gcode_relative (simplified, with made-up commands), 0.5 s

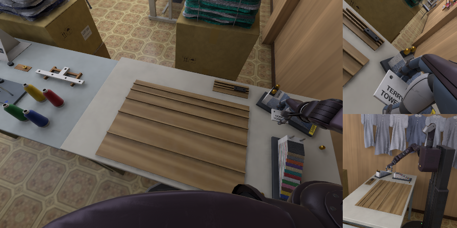R 390 -444 899, 0 0 -100, 94 -34 0, 48, tips 12 8 105, 20 68 106, 5 69 105, -9 36 47, -18 35 43. Base. Head -3 60. Camera 116 -7 1428, 50 -2 -87, -5 -100 0

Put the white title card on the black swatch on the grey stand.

G91 G1 X-85.8 Y-47.5 Z-2.4 A-0.1 B-0.2 C-0.5 S33.0
